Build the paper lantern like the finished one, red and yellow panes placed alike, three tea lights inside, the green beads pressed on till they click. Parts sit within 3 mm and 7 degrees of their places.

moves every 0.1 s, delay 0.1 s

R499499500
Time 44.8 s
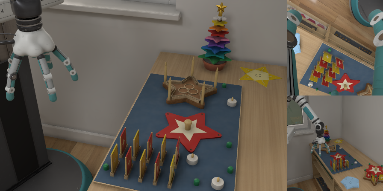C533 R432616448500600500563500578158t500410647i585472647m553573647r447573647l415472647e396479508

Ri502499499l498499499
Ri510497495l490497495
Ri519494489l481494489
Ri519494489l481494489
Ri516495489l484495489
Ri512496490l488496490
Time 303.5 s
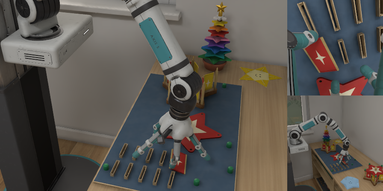C533 R519685455486599506489492599097t500444646i612464630m533546646r467546646l389464631e473547492

R495506501
R498508500
R499509500
R500507500
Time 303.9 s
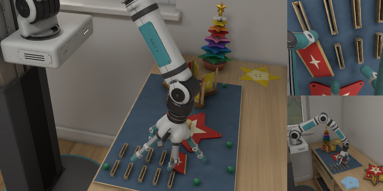C533 R518688455485599506487491599097t500444646i612464630m533546646r467546646l389464631e474549491

R499506501
R499504501
R499502500
hold
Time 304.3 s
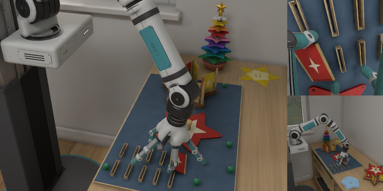C533 R518690456485599506487491599097t500444646i612464630m533546646r467546646l389464631e475550490

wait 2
R500500500t500499500
Rt500502500m499499500r501498500l498499498
Rt500505500m497496500r503496500
R499500501
Rm497496500r502496500
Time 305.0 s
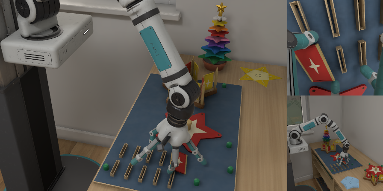C533 R519690455485599506487492599092t500446646i612464630m532544646r468544646l389464631e475550490

Rt500504500i500500499r502497500l500500499
Rt500505500i497501502m498497500r502496500l502501502
Ri496501504m498497500r503496500l504501504
Rt500505500i496501503m498497500l504501503
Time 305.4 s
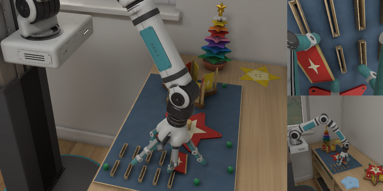C533 R518691456485599506487492599086t500449646i608465634m530541646r470542646l391465633e475550490

Rr504495499
Rt500503500r502495500l502501502
Ri497501502r501496500l503501502
Rt500502500m500501500l502500501
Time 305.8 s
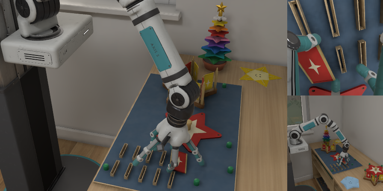C533 R518690456485599506487491599084t500450647i605466636m528539647r470543647l394466635e475550490

Ri499500500l499499499
Rt500501500i502499498m501501500r501497500l498499498
R499498500i504499497m501501500l497499497
R499496500i504499497l497499498
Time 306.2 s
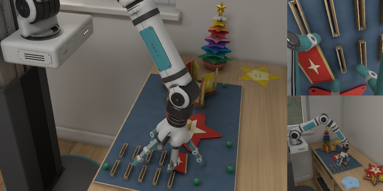C533 R518690456485599506487491599085t500449647i605466635m529539647r470542647l395466635e475550490

R499493500i504499497
R499491500l497499498
R499489500l498500498
R499488500i502500499
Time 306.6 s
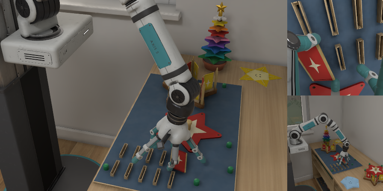C533 R518687455485599506487492599085t500449647i608465633m529540647r470542647l391464633e474548491

R499491500
Ri501500499l497499497
hold
Ri501499499
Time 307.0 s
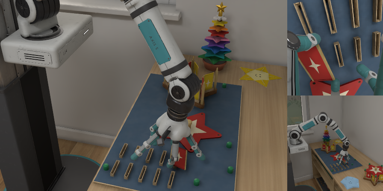C533 R518685455485599506487491599085t500449647i610465632m529540647r470542647l393465634e473547491

R500498501i501499499
R501492504499503499500
R502485508498506499500
R504484517496510498500
R506488526494514497500
